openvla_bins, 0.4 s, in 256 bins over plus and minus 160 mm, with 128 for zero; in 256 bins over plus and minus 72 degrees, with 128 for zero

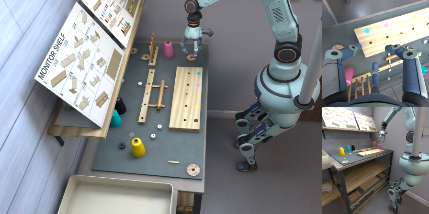R 171 -292 1482, 4 80 60, -78 40 -48, 59, tips 0 -44 147, 30 17 147, -30 17 147. Base. Camera 2053, -8 -61 -79

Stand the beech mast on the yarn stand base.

77 187 129 120 151 145 53 128 138 125 112 119 122 144 119 122 128 128 128
